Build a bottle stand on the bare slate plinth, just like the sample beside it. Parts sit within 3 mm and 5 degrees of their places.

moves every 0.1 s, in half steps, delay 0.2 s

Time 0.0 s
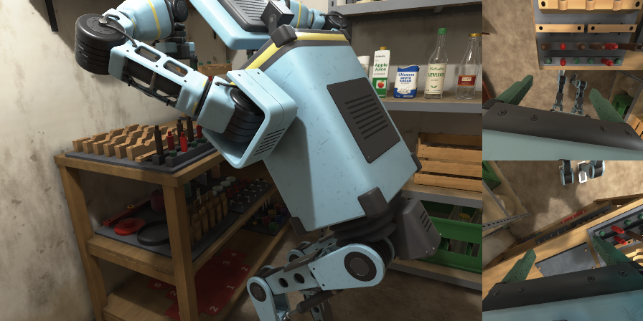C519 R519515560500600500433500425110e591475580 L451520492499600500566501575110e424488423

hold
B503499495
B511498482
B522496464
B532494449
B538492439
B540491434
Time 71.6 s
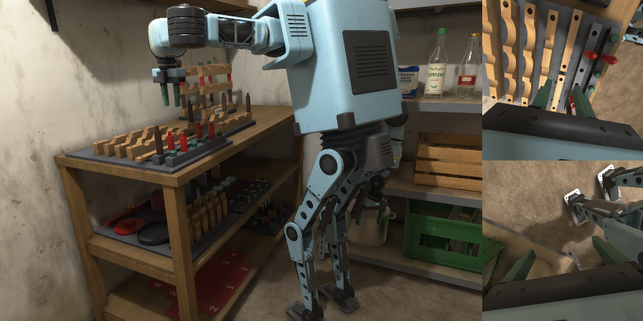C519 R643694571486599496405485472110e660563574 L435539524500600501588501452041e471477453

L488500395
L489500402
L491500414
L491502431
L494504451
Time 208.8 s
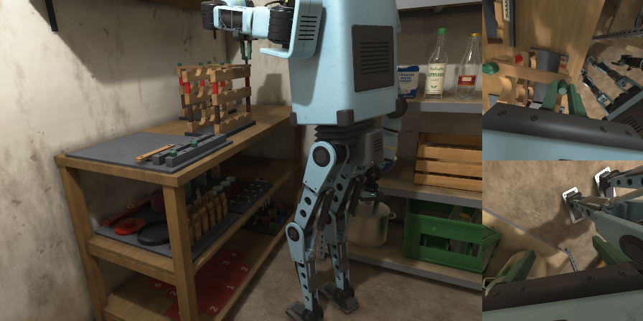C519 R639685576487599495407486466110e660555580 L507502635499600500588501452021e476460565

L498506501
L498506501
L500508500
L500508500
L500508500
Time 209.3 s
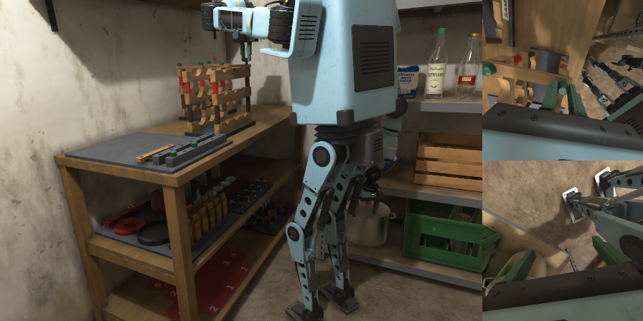C519 R639685576487599495407486466110e660555580 L507505635499600500588501452021e476461565

L500510500
L500512500
L500510500
L500508500
hold
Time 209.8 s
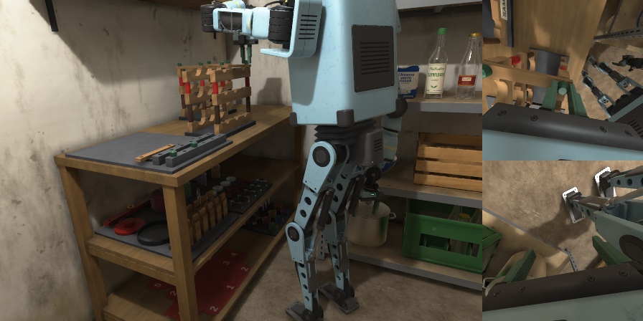C519 R639685576487599495407486466110e660555580 L507507635499600500588501452021e476462565

hold
L500506500500500500521
hold
hold
hold
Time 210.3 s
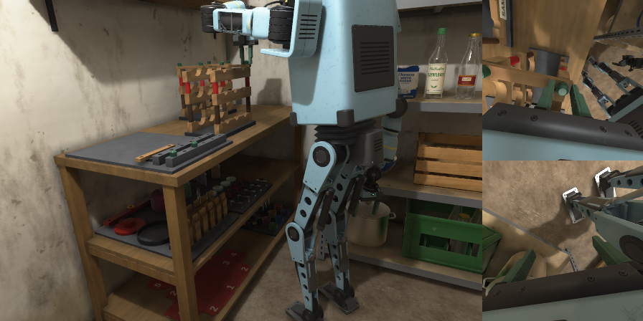C519 R640685576487599495407486466110e660555580 L507507635499600500588501452041e476463565

hold
L498500501
L498498501
L500494500
L499492496
L496494493
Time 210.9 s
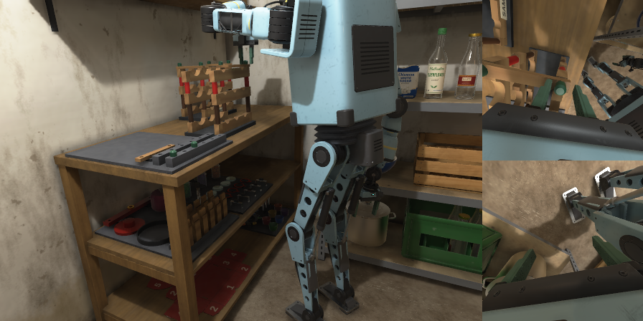C519 R639685576487599495407486466110e660555580 L507507635499600500588501452042e476462565

L485498477e482492481
L472500456e464494459
L457500434e448500438
L445500416e441504422
L441502407e440506412
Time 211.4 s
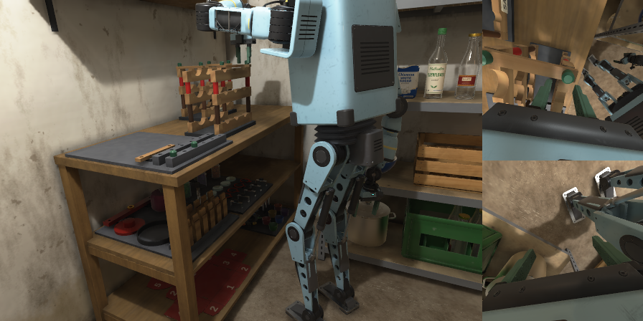C519 R639685577486599495407486466110e660555580 L500506624499600500588501452042e468461557

L440498405
L442500407
L442500407
L440500405
L440500405e474506395
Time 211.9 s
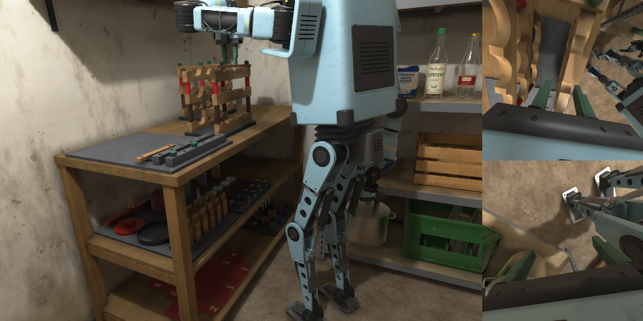C519 R639685576487599495407486466110e660555580 L484506599499600500588501452042e454464531

L440500405e483506395
L440500407e489512395
L440502407e497512394
L441506407
L441514409
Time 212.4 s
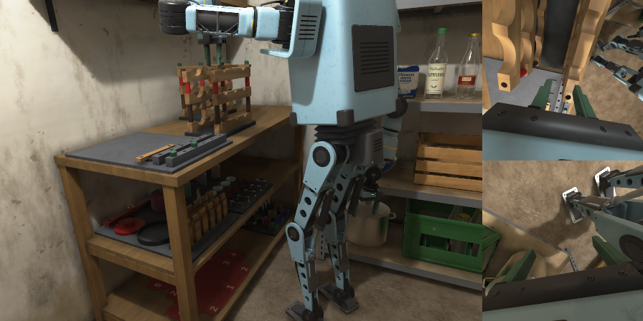C519 R640685576487599495407486466110e660555580 L467506574500600500588500452042e450467502

L444532412
L447548416
L448556420
L450562423
L451564423
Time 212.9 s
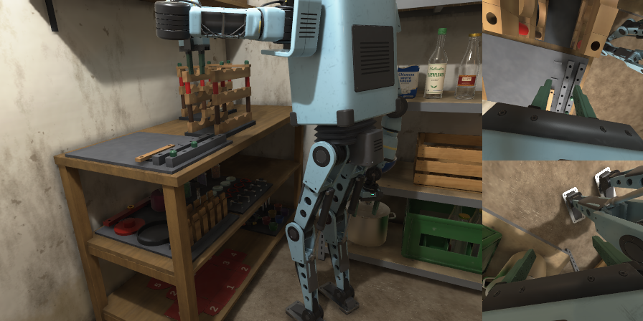C519 R639685576487599495407486466110e660555580 L453517551500600500588500452042e455473476

L451564423
L451564423
L450564425
L450562423
L451562423
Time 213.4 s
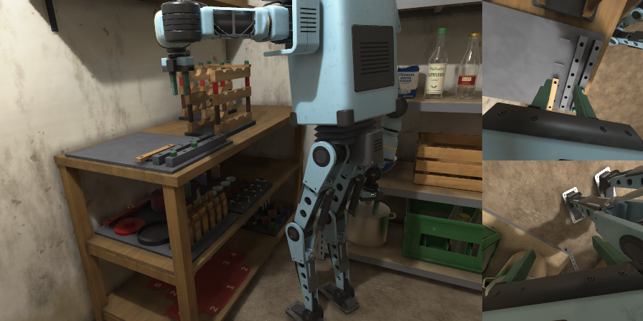C519 R639685576487599495407486466110e660555580 L441533532500600500588500452042e464476458

L451564423500498500500
L453566427e520506475
L454570430
L459572441
L469576453
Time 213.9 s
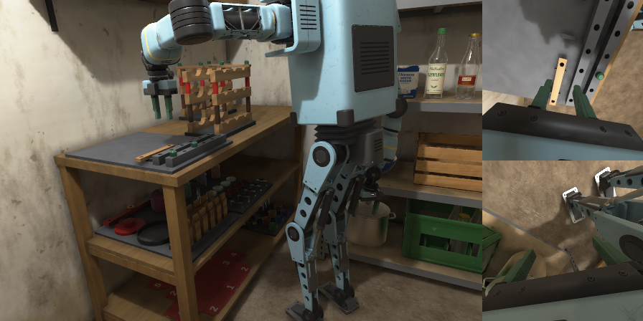C519 R639685576487599495407486466110e660555580 L428551512500600500588500452042e471476450

L481570470
L489560485
L496544495
L500526500
L500512500
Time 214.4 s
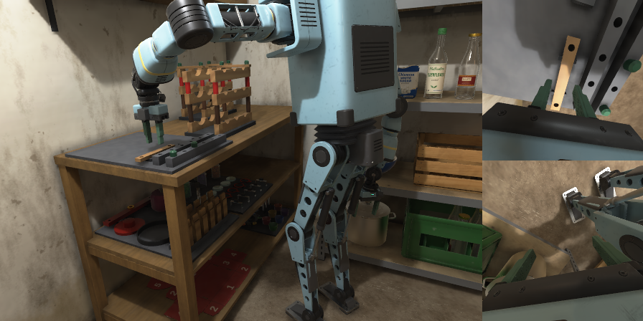C519 R639685576487599495407486466110e660555580 L423569504500600499588499452042e468477453

hold
L500502500
hold
hold
hold
hold
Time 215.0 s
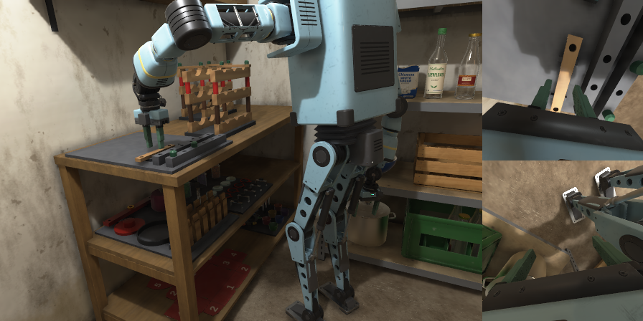C519 R639685576487599495407486466110e660555580 L423570504500600499588500452042e468477454

L500504500
L500512500
L500520500501502502500
L500524500
L500526500
L500520500
L500510500
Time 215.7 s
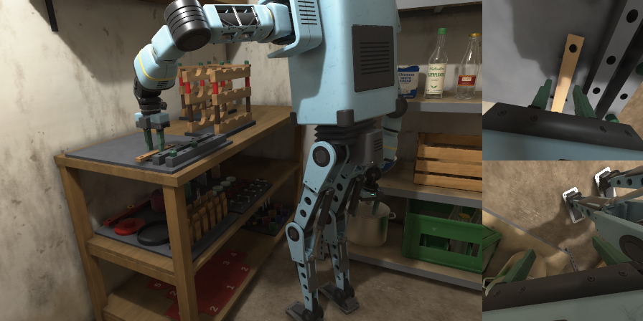C519 R639685576487599495407486466110e660555580 L423575504499600500587500451042e467478455

L500504500
hold
hold
L500500500500500500460
hold
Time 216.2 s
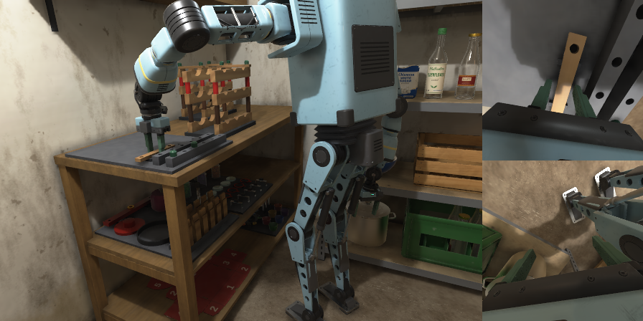C519 R639685576487599495407486466110e660555580 L423576504499600500587500451042e466478456

hold
hold
hold
hold
L500494500
L501484502500498500500
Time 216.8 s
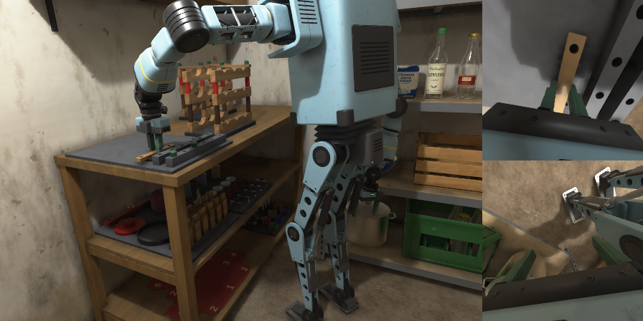C519 R639685576487599495407486466110e660555580 L423576504499600500587500451023e466478456

L504458507500496500500
L507432515502490499500
L515414529502482499500
L522408544499474498500
L525406553499468498500
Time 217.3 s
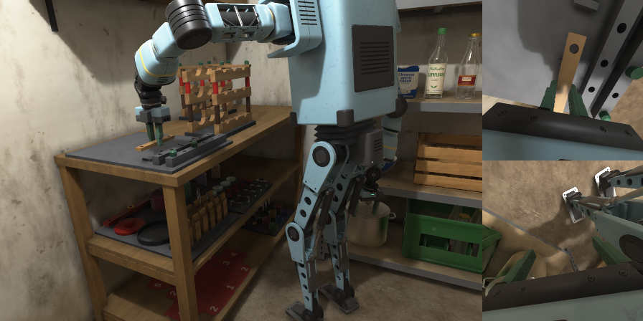C519 R639685576487599495407486466110e660555580 L425560509499600501592501461023e469476452

L526408557499466498500
L528410556500466500500
L528410556500466500500
L526410557499466498500
L526410557499466498500
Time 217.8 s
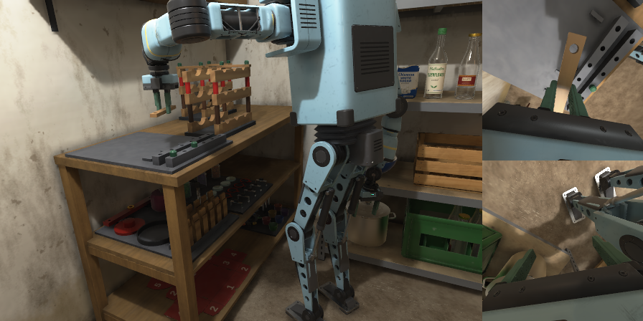C519 R639685576487599495407486466110e660555580 L432535524499600500600501492023e468475454

L526410559500466500500
L526410559500466500500
L529418560499464498500
L529428560499462498500e469482555
L527450563500462500500
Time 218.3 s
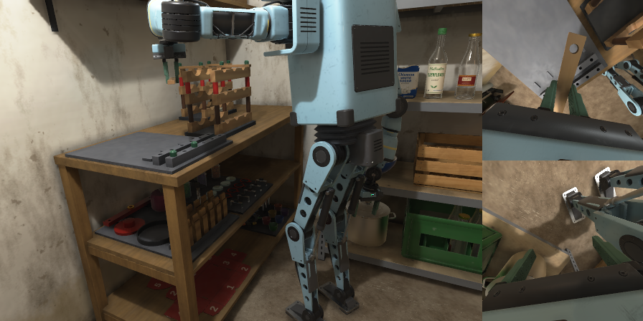C519 R639685576487599495407486466110e660555580 L440512540500600500597500524023e460474465

L528468565500460500500
L530490564500462500500
L527498563502462499500
L527500563502462499500
L527500563500462500500
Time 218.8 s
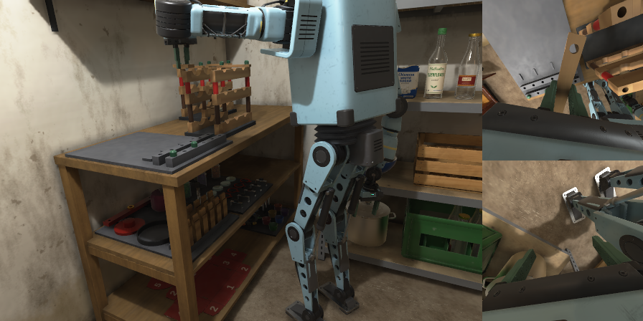C519 R639685576487599495407486466110e660555580 L446506555499600500585501553023e454470480

L528500565500462500500
L527500563500462500500
L526500559502464499500
L524500551502468499500
L519500542500474500500
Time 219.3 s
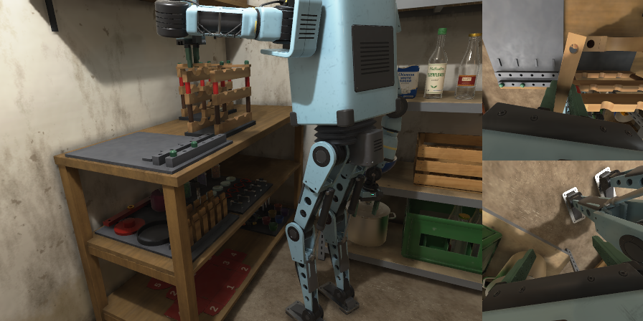C519 R639685576487599495407486466110e660555580 L454506573499600500559501581023e450469496

L514502531500482500500e499490530
L508504519500490500500
L504506507500494500500
L501506502
L500506500
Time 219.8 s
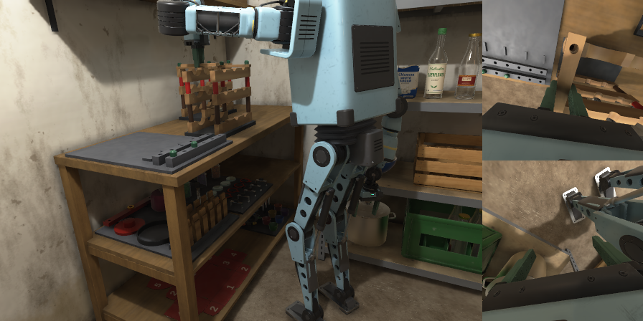C519 R639685576487599495407486466110e660555580 L457507579499600499548501588023e450467503

hold
hold
hold
L500506500
L499512502
L499514502
